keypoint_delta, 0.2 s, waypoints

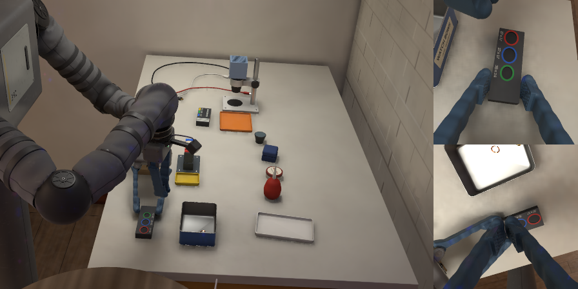R -80 829 1123, 6 100 5, -25 6 -97, 1. L -119 922 1166, -2 71 -70, -100 0 2, 39. Camera 944, 3 52 85, 100 -7 0

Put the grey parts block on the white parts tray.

R500500501499500494501500503 L501491501508498498488498498
